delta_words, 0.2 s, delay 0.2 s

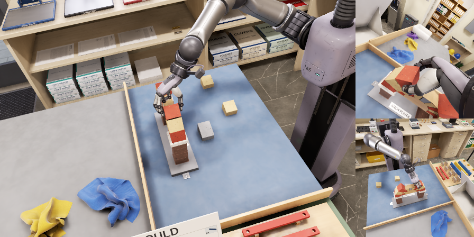R -85 638 632, 8 94 -33, -97 0 -25, 43, tips 12 11 104, 19 66 105, 5 66 105, -8 36 47. Base. Camera 868, -7 73 68, 100 10 0

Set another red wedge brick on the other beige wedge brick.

R down 4 close 14t501506500i500496500m500497499r500500500 B500500500
